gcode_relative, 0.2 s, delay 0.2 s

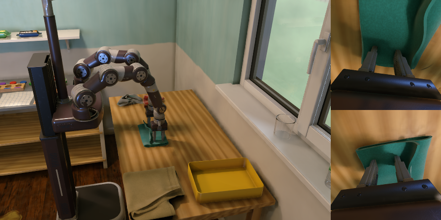R 466 -79 25, -3 1 -100, -100 0 3, 41. L 464 91 25, -4 0 -100, -100 0 4, 41. Base. Camera 145 -1558 1074, 21 85 -49, 97 -23 1

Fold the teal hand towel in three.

T1 G91 G1 X-4.2 Y0.2 Z-0.4 A0.1 B-0.1 C0.0 S54.5
T2 G91 G1 X-4.4 Y0.0 Z-0.4 A0.0 B-0.2 C0.0 S54.4
